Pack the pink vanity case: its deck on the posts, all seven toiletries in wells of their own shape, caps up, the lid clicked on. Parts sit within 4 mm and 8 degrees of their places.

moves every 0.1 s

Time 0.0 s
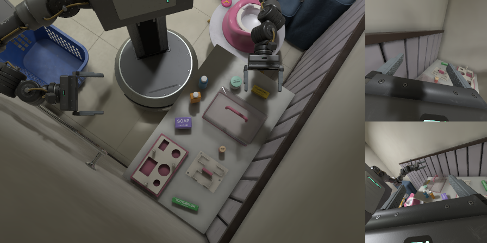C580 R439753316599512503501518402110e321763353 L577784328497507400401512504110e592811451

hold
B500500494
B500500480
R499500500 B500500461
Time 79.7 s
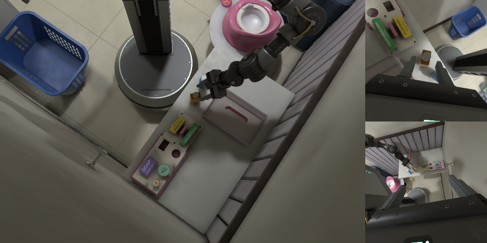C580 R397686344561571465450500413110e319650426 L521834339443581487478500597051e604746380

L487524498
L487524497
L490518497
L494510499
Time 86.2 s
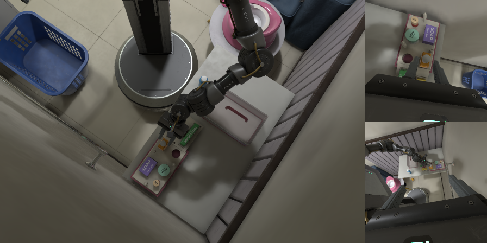C580 R397686344561570465450500413110e319650426 L486829287467581451417500556036e567759349

L538505529498501501500
L540515530498501501500
L535522526498501501500
L526526519498501502500
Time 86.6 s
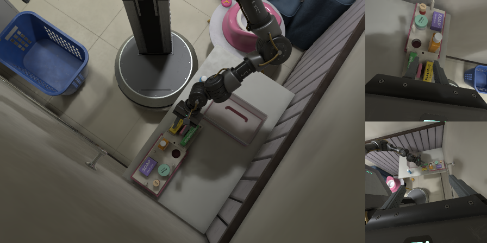C580 R398686344561571465450500413110e319650426 L501833299465579450418500557036e581759361

L516528510
L506526503
L501519499499500500500
hold
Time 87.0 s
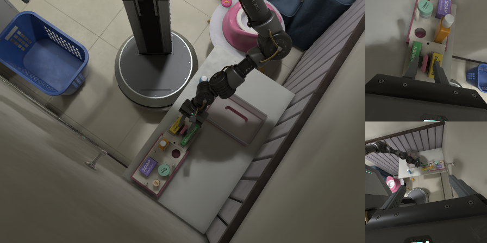C580 R397686344561571465450500413110e319650426 L505843301464578449418500558036e582763366

L500502500
hold
hold
L500501500500500500481
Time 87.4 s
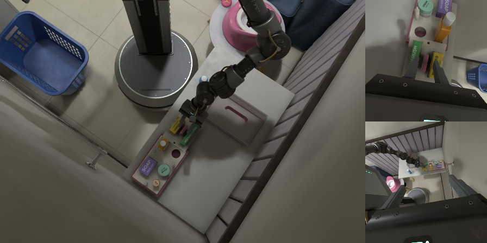C580 R397686344561571464450500413110e319650426 L505844301464578448418500558036e582763366

L499503499
L499504499
L499504499
L499508499
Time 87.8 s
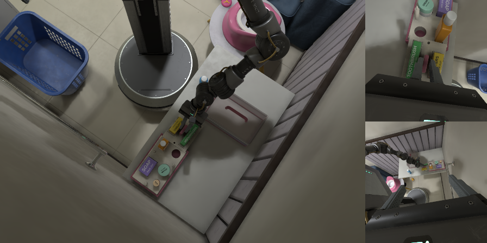C580 R397686344561571465450500413110e319650426 L505845301464578448418500558017e581764366

L499512499
L499513499
L499510499
L499506499
